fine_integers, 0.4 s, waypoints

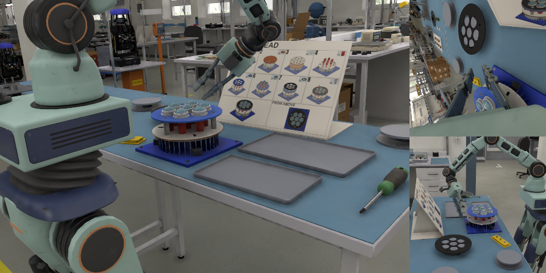R 539 137 139, -22 72 -66, 40 -56 -73, 26. Base. Camera -334 -738 371, 67 68 -30, 70 -71 -6
53906,13742,13876,-22203,-5863,414,2648,0,0,0

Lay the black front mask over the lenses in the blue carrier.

59639,18706,8117,-19336,-1293,462,2648,-3,-2,0
